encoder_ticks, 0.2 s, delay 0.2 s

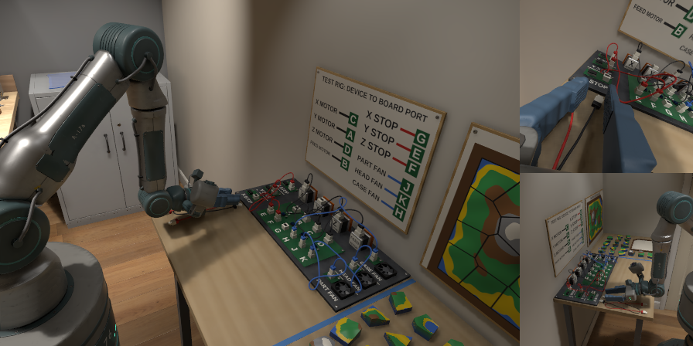R joints -53 46 137 -154 76 -5, 448 384 38, 85 44 -29, 48 -87 11, 29. Torso joints 159. Base. Camera 431 -500 628, 9 87 -49, 100 -8 5
1443,2576,3601,293,2914,1992,29,159,0,0,2048

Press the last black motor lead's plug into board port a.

1451,2567,3605,279,2894,1981,25,159,0,0,2048
